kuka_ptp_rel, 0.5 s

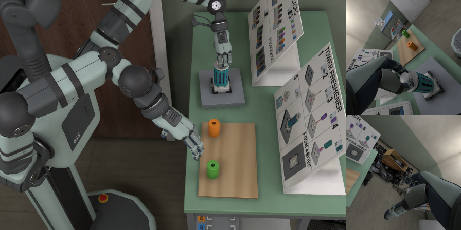R joints 162 7 58 90 69 -34 -6, 472 -58 1288, 0 0 -100, 99 -15 0, 81, tips 13 -10 103, 18 89 104, 3 90 105, -11 90 102. L joints 147 45 -46 81 -55 -50 -77, 396 497 1008, 2 0 -100, -52 85 -1, 23, tips 13 -21 104, 17 -56 105, 4 -58 105, -11 -52 102. Torso joints 764. Base. Camera 733 -627 2165, -28 57 -78, 93 36 -7

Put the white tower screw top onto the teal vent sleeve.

R: PTP_REL {A1 0.00, A2 0.09, A3 0.09, A4 0.24, A5 -0.01, A6 0.12, A7 0.17}
L: PTP_REL {A1 -19.21, A2 8.79, A3 33.14, A4 -25.34, A5 -1.30, A6 -43.19, A7 -21.37}
L: GRIP(8.2)
